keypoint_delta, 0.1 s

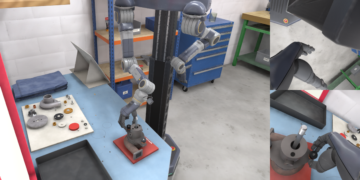R -10 770 933, 5 99 -14, -93 -1 -37, 29, tips 15 25 124, 24 68 125, 6 69 125, -10 41 63, -22 39 57. L 397 680 1440, 73 14 67, 27 -96 -10, 96, tips 15 12 123, 21 -106 124, 4 -106 125, -13 -107 122, -28 -104 102. Base. Camera 869, 2 50 86, 100 -3 0

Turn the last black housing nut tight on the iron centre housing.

R497500499502500507509500494t501500500i500500500m500500500r500500502l500500501 L500500500 B500500500
